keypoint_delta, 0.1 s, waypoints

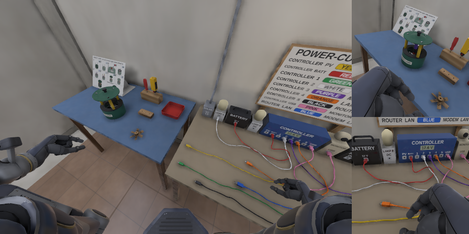R 423 556 138, -36 82 44, 77 0 64, 9, tips 15 30 124, 15 64 125, 6 44 74, -10 40 66, -22 39 59. L -381 411 248, 56 69 45, 62 0 -78, 9, tips 16 -30 124, 16 -64 126, 7 -43 74, -10 -40 66, -22 -39 60. Base. Head 0 46. Camera 672, 0 72 70, 100 0 0

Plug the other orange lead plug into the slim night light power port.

R500500499497500498504500504t500500499i499500500m500500500r500501499l500500499 L501500499501500498495500505t500500500i501500500m500499499r500500499l500500499 B499536523 E502499
